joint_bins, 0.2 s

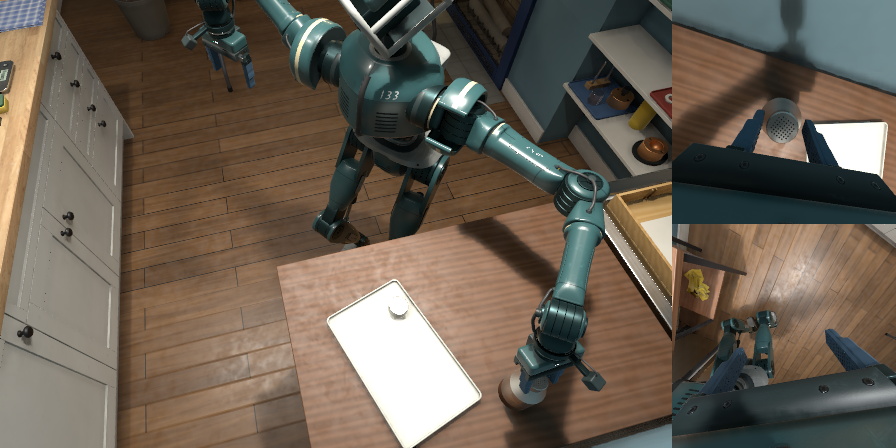R joints 15 119 21 122 -45 102 -141, 262 -324 1186, 0 0 -100, 0 -100 0, 110. L joints 109 81 -106 72 -101 82 -134, 445 649 998, 17 24 -95, 81 -59 0, 53. Torso joints 385. Base. Camera 825 452 1918, -41 -33 -85, -60 80 -3

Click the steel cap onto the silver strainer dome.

128 128 128 128 128 128 128 255 135 131 135 144 126 142 128 124 128 128 128 128
